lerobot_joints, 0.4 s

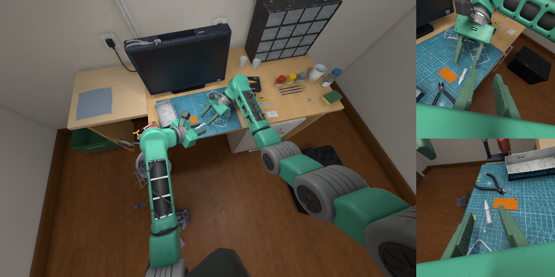R joints 19 31 0 58 101 -130 126, 548 -228 48, 2 82 -58, 100 -3 0, 51. L joints -25 -3 53 51 72 -89 144, 481 -173 141, 6 -78 -62, -100 -7 0, 32. Torso joints 387. Base. Camera 245 -33 705, 29 -21 -93, -59 -81 0
{"right_j1.pos": 19.3, "right_j2.pos": 31.3, "right_j3.pos": -0.4, "right_j4.pos": 58.0, "right_j5.pos": 100.6, "right_j6.pos": -130.4, "right_j7.pos": 125.9, "right_grip.pos": 49, "left_j1.pos": -25.2, "left_j2.pos": -3.2, "left_j3.pos": 53.5, "left_j4.pos": 50.8, "left_j5.pos": 71.6, "left_j6.pos": -89.3, "left_j7.pos": 144.1, "left_grip.pos": 31, "t1.pos": 387.0, "forward.pos": 0.0, "left.pos": 0.0, "turn_left.pos": 0.0}

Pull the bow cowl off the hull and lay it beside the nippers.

{"right_j1.pos": 17.7, "right_j2.pos": 32.7, "right_j3.pos": -2.7, "right_j4.pos": 54.3, "right_j5.pos": 96.3, "right_j6.pos": -124.3, "right_j7.pos": 119.1, "right_grip.pos": 22, "left_j1.pos": -25.2, "left_j2.pos": -3.2, "left_j3.pos": 53.5, "left_j4.pos": 50.8, "left_j5.pos": 71.6, "left_j6.pos": -89.3, "left_j7.pos": 144.1, "left_grip.pos": 31, "t1.pos": 387.1, "forward.pos": 0.0, "left.pos": 0.2, "turn_left.pos": 0.0}
